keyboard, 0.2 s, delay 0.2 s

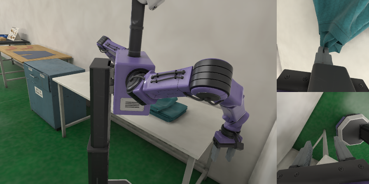R 408 523 602, 0 100 -1, -100 0 -10, 56. L -13 607 1577, 34 87 36, -58 50 -65, 3. Base. Camera 696, 3 38 92, 100 -9 0

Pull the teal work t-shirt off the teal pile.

R> d1 w1 L> a1 x2
